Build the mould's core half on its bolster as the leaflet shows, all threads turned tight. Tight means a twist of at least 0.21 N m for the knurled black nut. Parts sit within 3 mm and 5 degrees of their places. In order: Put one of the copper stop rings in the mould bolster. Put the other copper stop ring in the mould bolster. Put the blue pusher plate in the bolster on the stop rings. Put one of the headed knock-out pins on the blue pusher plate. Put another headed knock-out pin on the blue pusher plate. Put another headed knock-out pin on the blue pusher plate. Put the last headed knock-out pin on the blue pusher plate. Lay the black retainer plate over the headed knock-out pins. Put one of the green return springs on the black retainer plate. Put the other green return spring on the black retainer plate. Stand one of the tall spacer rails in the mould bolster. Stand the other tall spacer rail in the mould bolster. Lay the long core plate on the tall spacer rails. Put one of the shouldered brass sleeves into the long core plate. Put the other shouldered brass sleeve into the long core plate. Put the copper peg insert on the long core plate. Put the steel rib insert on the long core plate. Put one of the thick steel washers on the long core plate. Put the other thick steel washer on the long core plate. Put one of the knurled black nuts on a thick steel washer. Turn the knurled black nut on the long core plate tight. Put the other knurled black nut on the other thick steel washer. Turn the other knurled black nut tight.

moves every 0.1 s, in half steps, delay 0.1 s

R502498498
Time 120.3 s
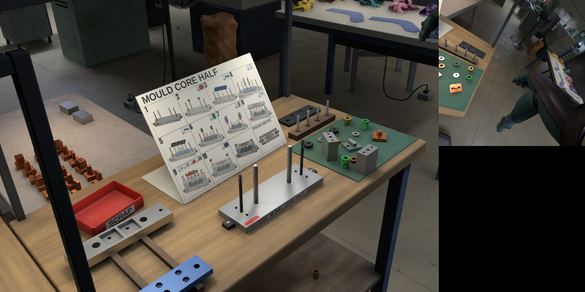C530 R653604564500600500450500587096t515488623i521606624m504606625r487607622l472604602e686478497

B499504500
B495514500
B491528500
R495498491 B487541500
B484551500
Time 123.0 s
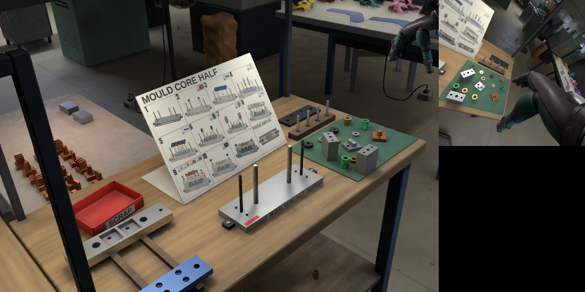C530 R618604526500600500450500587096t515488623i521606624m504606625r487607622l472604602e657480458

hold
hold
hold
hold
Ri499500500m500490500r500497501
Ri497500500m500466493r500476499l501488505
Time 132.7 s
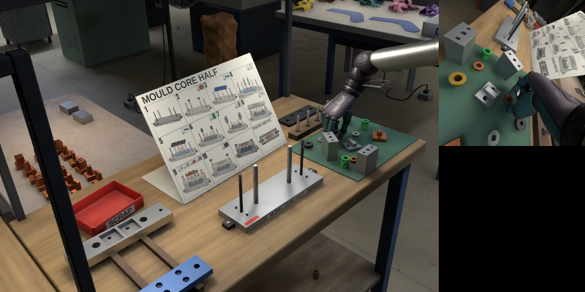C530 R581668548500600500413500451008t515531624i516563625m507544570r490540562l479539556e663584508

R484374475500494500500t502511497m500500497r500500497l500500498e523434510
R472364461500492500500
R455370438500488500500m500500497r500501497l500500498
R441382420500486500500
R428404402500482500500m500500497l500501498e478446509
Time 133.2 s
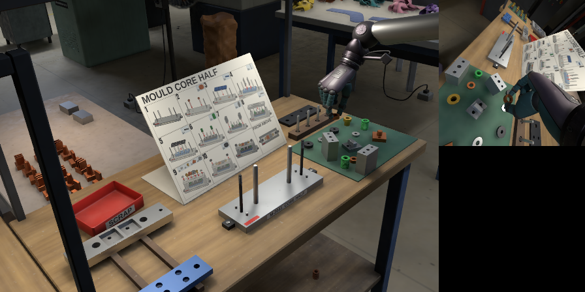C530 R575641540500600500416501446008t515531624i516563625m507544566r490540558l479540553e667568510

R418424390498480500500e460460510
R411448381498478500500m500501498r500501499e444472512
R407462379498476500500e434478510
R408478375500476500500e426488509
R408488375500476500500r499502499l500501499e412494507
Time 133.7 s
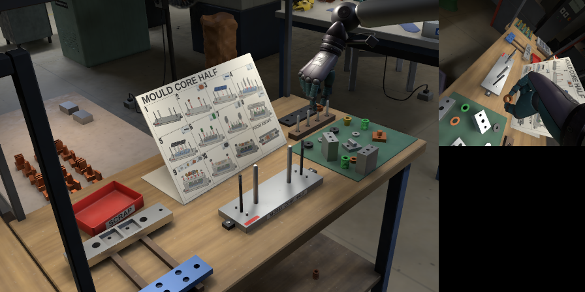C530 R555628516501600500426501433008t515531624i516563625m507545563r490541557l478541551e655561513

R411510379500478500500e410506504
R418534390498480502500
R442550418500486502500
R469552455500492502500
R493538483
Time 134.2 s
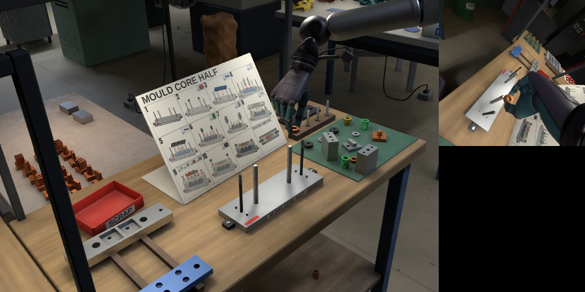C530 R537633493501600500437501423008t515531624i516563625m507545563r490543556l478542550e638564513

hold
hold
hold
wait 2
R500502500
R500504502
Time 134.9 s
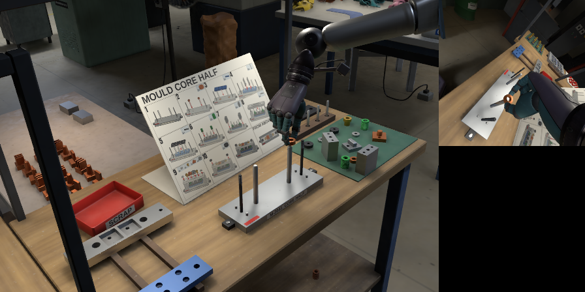C530 R537637492500600500437500422008t515531624i516563625m507545563r490543556l478542550e637565513

R500508502500500498500
R502510500
R502510498
R502510498
R502508498
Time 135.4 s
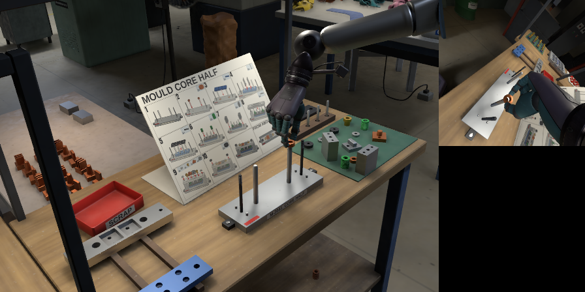C530 R537639492501600500437501422008t515531624i516563625m507545563r490543556l478542550e636566513

R502510498
R502510498
R502508498
hold
hold
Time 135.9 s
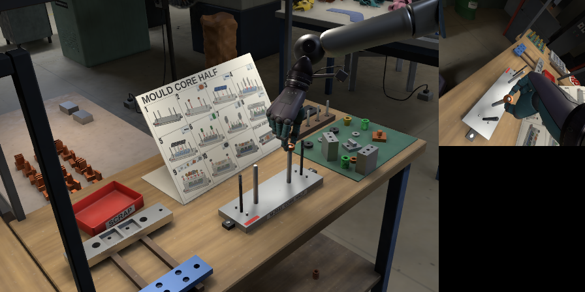C530 R537641492501600500437501422009t515531624i516563625m507545563r490543556l478542550e636567513

hold
R500508502491500491500
R497516504483500479500
R495524503474500470500e433534486
R493530503471500463500e422540478
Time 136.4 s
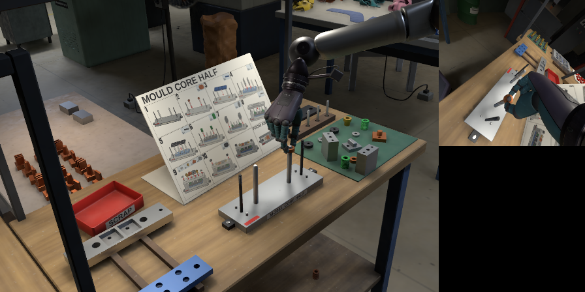C530 R536644493511599491437500422008t515531624i516563625m507545563r490543556l478542550e630570512

R495536503473500465500t503511497
R498544502476500470500
R500556500487500482500
R502568500493500491500
R504574499
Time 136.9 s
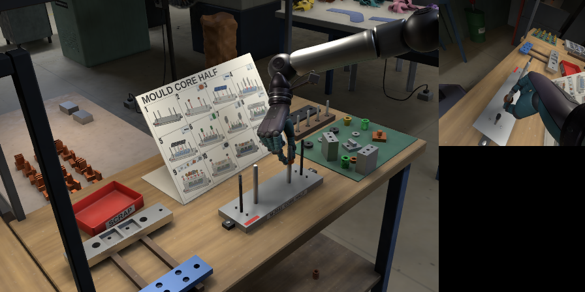C530 R536654493530592476437500422009t516531624i515563625m507545563r490543556l478542550e616579506

R504574499
R502558498
R502542498
hold
R504508499
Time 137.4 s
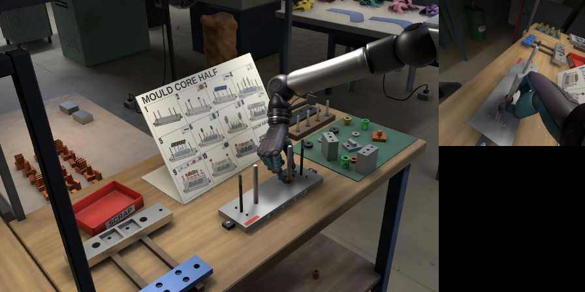C530 R536666493530592476437500422008t516531624i515563625m507545563r490543556l478542550e613586503

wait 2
Rt500506499i500495499
Rt500499500i500499500
Rt500498500i500502500
Rt500496500i500504500
Rt500493500i500508500m500500502r500499502l500499501
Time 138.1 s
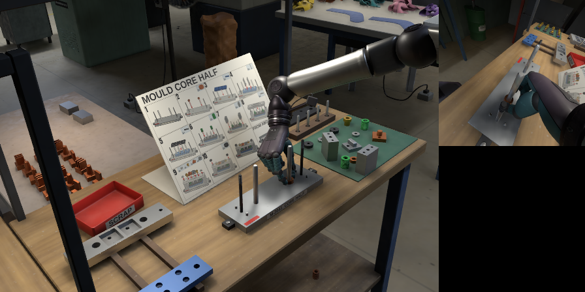C530 R536667493530592476437500422011t516529624i515565625m507545563r490543556l478542550e613586503

Rt499491500i500509500m500499506r501497503l501498505
Rt499492500i500508500r500499505l500499504
Rt499494500i500506500m500500506r500499504l501498504
R502488498t499496500m499500506r500501505l501499504
R502472498t499498500i499500500r500499506l501499505e507492505
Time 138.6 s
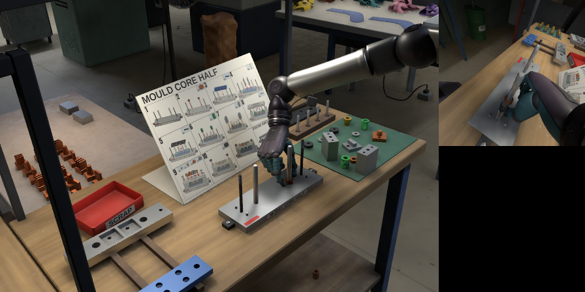C530 R536667493530592476437500422024t516520624i515575625m507544570r490541561l478539555e613586504

R502438500t499506500i500496500r500499504l500500503e512474514
R502402500t501511499i501491499m500500498r500499500l500501500e523452520
R502372500t500502500i500499500m500500501r500500501l500500501e527434524
R502356498t500504499i500495499m501500500r500501500l501500500
R506352501500502500500t499496501i499502501m500500502r500500502l500500501
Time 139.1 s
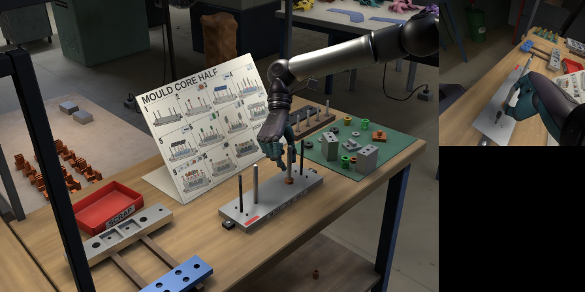C530 R536649493530592476437500422017t515525624i516571625m506544573r490540565l478539559e618575508

R512350504500506500500
R532366515500520500500e565428522
R562390532498540500500t500498500
R593428551498562500500
R620464565500578500500e697466510
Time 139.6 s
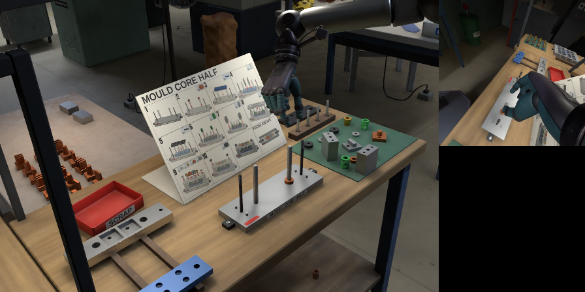C530 R542620496526593472426501433021t515522625i515572626m506544574r490540566l478539559e637558513

R631496571500586500500
R635516571500590502500
R631534569500588502500
R624554564500582500500e660490444
R611578557500574500500
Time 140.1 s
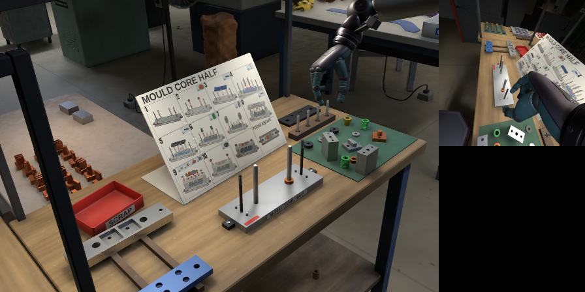C530 R570621511503593463400500492022t515521624i515572626m506544574r490540566l478539559e679553506

R592600548500562500500
R570616535500548500500
R547624521502532500500
R526612512502518498500
R514586504e500552500
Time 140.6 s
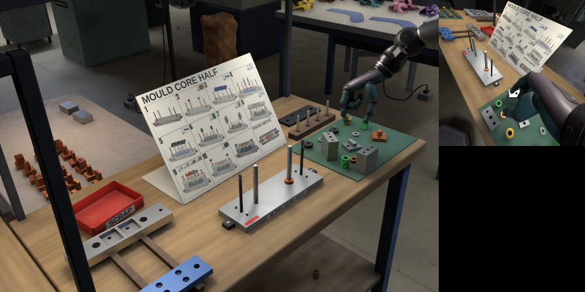C530 R586645520488592464405500532022t515521624i515572626m506544574r490540566l478539559e692561499

R504552499
hold
R500506498
hold
hold
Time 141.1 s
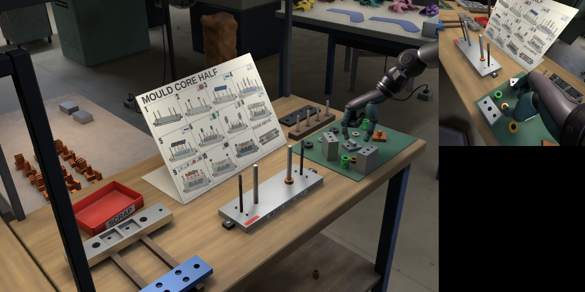C530 R587654520488593465406500534022t515521624i515572626m506544574r490540566l478539559e692566500

hold
R500510498
R500524498
R498544498
R498554498
R498560498500500502500
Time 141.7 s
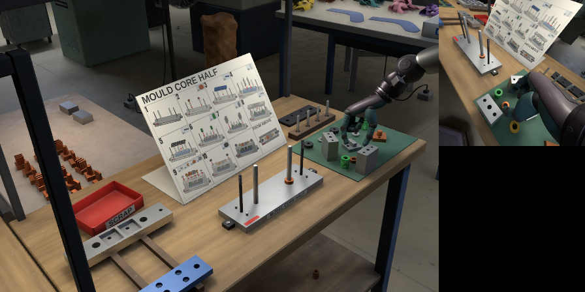C530 R587660520488593465406500534022t515521624i515572626m506544574r490540566l478539559e690570500

R500558498
R500550498
R500536498
R500520498
hold
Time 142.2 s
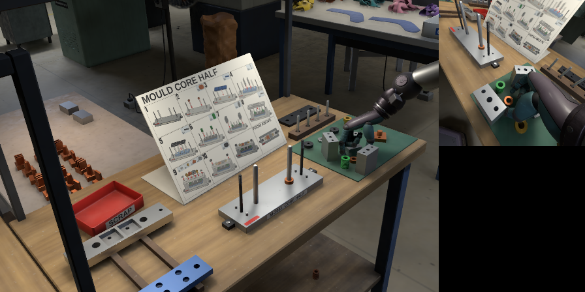C530 R587670520487593464406500534022t515521624i515572626m506544574r490540566l478539559e689579499

hold
hold
Rt500505500i500493500
hold
Ri500493500
Rt500505500i501492499
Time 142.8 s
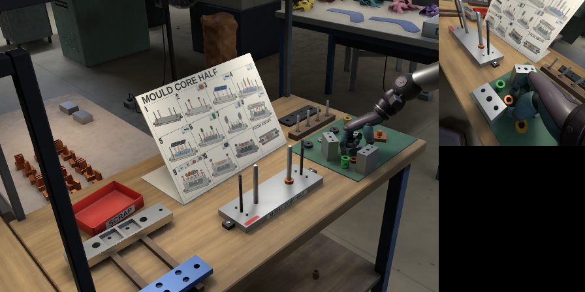C530 R587670521487593465406500534016t515525624i515568626m506544574r490540566l478539559e689579500

Rt500505500i501491499
hold
Rt500502500i500499500
Rt500504499i500496499r500500499
Rt500509497i501492497m500500497r500500497l501500498
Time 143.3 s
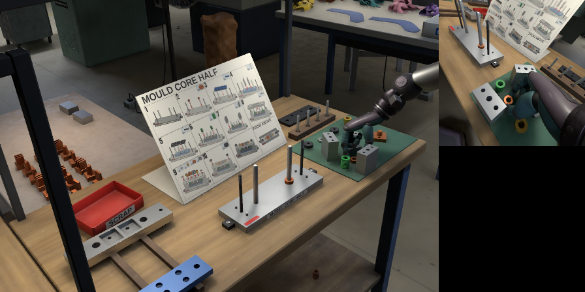C530 R587670521487593465406500534011t516527625i516563626m506544574r490540566l478539559e689578500

Rt500512496i501488496
R500492498m500500497r500500497l501501497
R498478498t500512497m500500497r500500497
R496446497t500510498i501492498m500500497r500500497l501500498e510460502
R495406493t500506499i501495499m500500497r500500497l500500498e514432502
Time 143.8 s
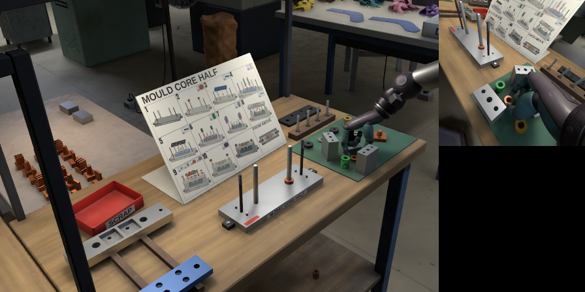C530 R587667520487593465406500534009t515528624i515561625m506544569r490540562l479540556e689576500

R488374488t500505499i500496499m500500497r500500497l500500498e512404504
R475356480i501495499m500500497r500501498l500500498
R453358466i501494498l500501499e482386509
R431370451t500507499i501493498l500501499e459390514
R407400433t501508498i501492497m500500499r499501499l500501499e432402522
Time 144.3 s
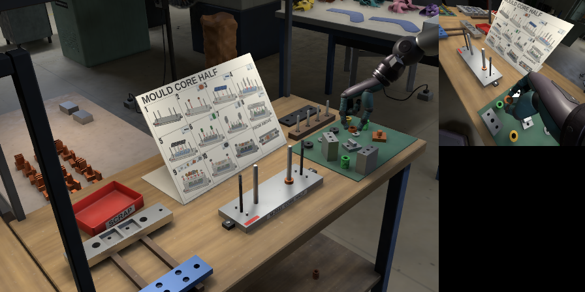C530 R579638516487593465406500534010t515528624i516561625m506544566r490541559l479541553e688552501

R389434420t501510498i501491498m500501498r499501498l500501498
R376464412500498500500t501506499i501495499l500500499
R370484409m501500500r500501500
R369494407t500505499m500499502l501499501
R369498407500498502500r500500501
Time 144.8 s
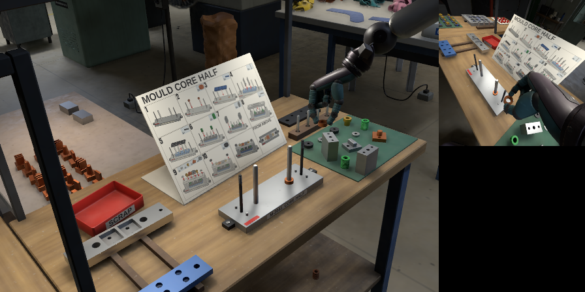C530 R552629498488593465406500533010t516528625i516562626m507544565r490542558l478541552e658533507

R371500407t500507498i501494498
R371504407t500508498i501492498
R372508410t501509498i501491497m500501498r500501499l500501499
R374514412t501510498i501490497r500501498
R398522428t501511497i502489496m500501498l500501498
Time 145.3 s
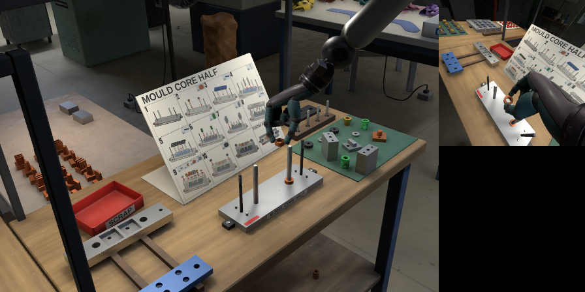C530 R523631478488592464405500532010t516528624i516561625m506545565r490542558l478541552e618521499

R433530451t501512497m500500498
R469528477r500501499
R491518493t501510497i501491497
Rt500506499i500494499
Rt500505499i500495499m500500502r500499501l500499501
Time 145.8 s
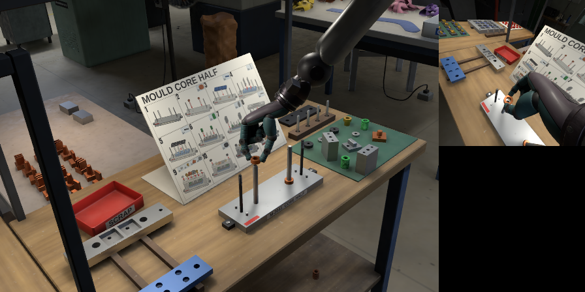C530 R514636472487593464405500532010t516529624i516562625m507545563r490543556l478542551e604523493

Rm500500503r500499502l501499502
hold
R502498500500498500500m500500502r500499502l501500502
R502502500
R502506502
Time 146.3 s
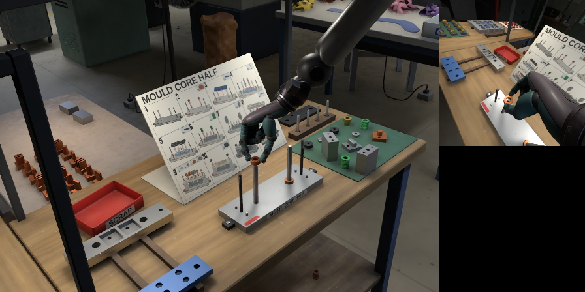C530 R513636472488593464405500532010t516528624i516562626m507544566r490542559l479541553e605523493

R502508500
R502508500
R504508499
R504510501
R504510501
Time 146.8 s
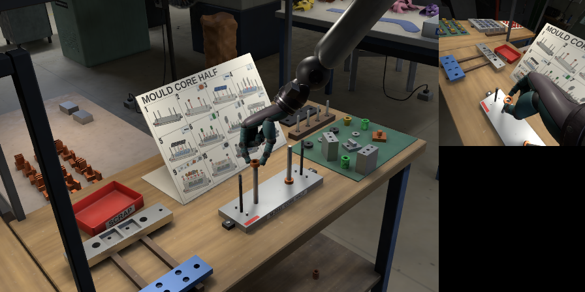C530 R513639473488593464405500532010t516528624i516562626m507544566r490541559l479541554e604525494

R502510498
R502510498
hold
hold
R502500498
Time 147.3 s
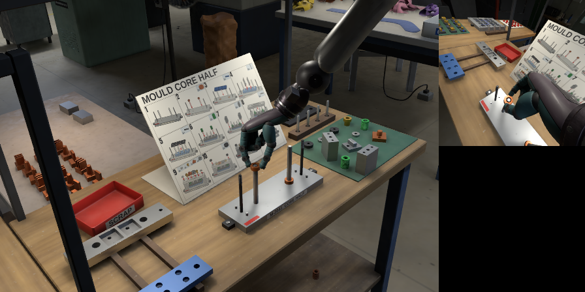C530 R513641473488593464405500531010t515528624i516562626m507544566r490541559l479541554e603527494

hold
hold
hold
hold
hold
R504498501
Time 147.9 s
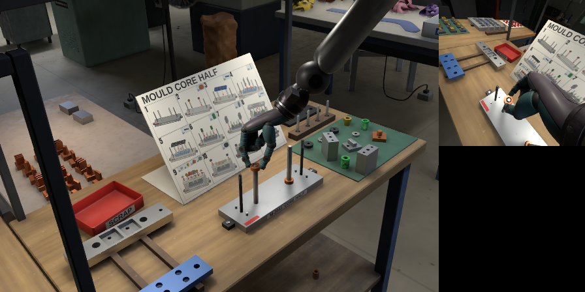C530 R513641472488593464405500532010t515528624i516562626m507544566r490541559l479541554e603527494

hold
hold
R504498499
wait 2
R502512498
R502530498
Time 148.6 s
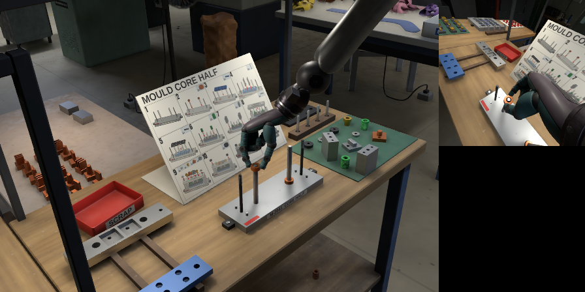C530 R513641473488593464405500532010t515528624i516562626m507544566r490541559l479541554e603527494

R502550498
R504564499
R504570499
R504572501e475558504
R502570498t501505499e475558502
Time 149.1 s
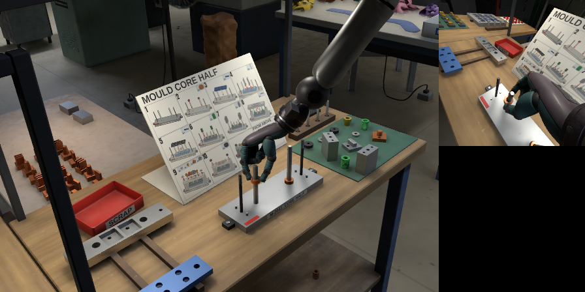C530 R514654473488593464405500531010t515528624i516562626m507544566r490541559l479541554e598537495

R502566498e479558503
R502552498e486544502
R502534498e490532500
R504516499e494516499
Re498506500
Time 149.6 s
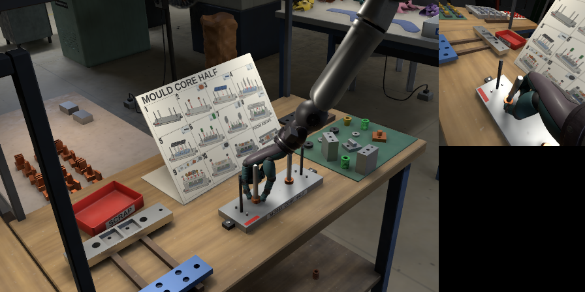C530 R513666473488593464405500531010t516528624i516562626m507544566r490541559l479541554e595546496

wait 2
Rt500502499i500497499
Rt500499500i500499500
R502498500t500498500i500502500
Rt500496500i500504500
Rt500492500i500510499m500500502r500500502l500499501
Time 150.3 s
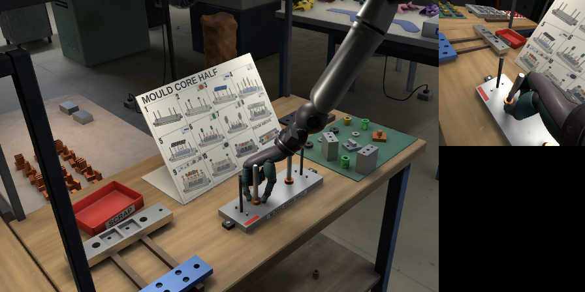C530 R514666473488593464405500531012t515527624i515564626m507545566r490541559l479541554e595546496

Rt500495500i500508500m500498504r500500503
Rm500499504r500500503l500499502
R502498498m500500505r500500503
R502494498m500500504l500500502
R502488498r500500502
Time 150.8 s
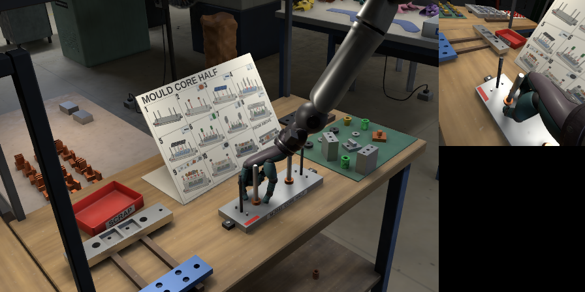C530 R513666473488593464405500531022t515521624i516572626m507544571r490541563l479540556e595546496

R502482498m500500502r500500502l500500502
R502480500
R502482500r500499501l500500502
Rr500499501
hold
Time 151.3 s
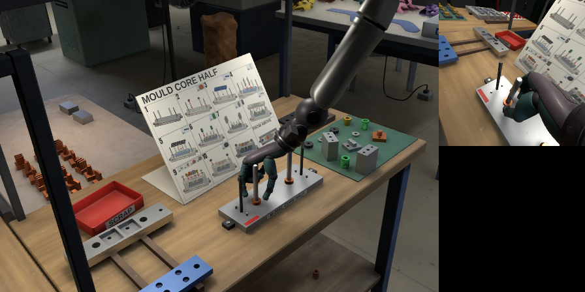C530 R513663473488593464405500532022t515521624i516572626m507543574r490541565l478540558e595543496

Rl501499501
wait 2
Rt500499500i500501500m500500501
Rt499492502i500510502m499501512r500499505l500500501
Rt499480502i502519502m498514535r499501525l501498514
Rt500472499i503527499m497537547r497526550l499510538
Rt501474497i502523496m497558538r496557550l494542547
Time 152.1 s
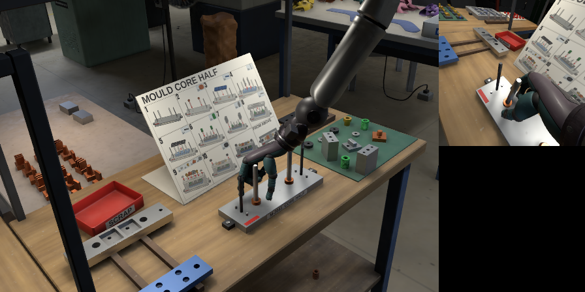C530 R513663473488593464405500531054t514504626i517591628m505555608r490541592l480536575e595543496

Ri504515497m499544518r498559531l491562530
Rm500526502r500544507l494553507
Rm501512499r501517498l499527495
Rr500509498l501510496
Rt500502501i500499501m500500501r500502499l500503499
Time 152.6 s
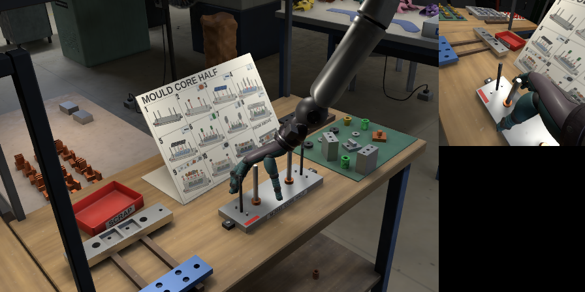C530 R513663473488593464405500531096t515488623i521606624m504605625r488604622l473601604e595543496

R502486498t500516501i500484501m500488500r500488500l500492504
R503468496m500488500r500487500
R493438483502504500500t500513501m500489500r500488500l500491504
R479412462506508499500m500495500r500495500
R459408435509514495500t500504499m501500500r500497500l500498501
